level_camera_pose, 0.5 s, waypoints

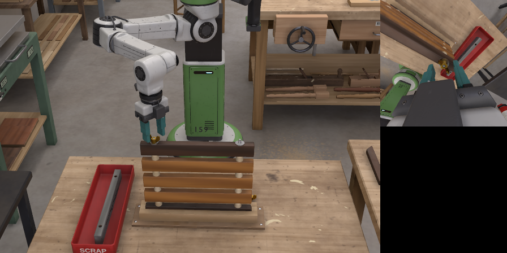R -135 885 1384, 0 100 0, -76 0 -65, 47. Base. Camera 1967, -1 53 85, 100 2 0
R466721596500600500424500435047 B500500500

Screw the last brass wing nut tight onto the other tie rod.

R475711609500600500427500431043
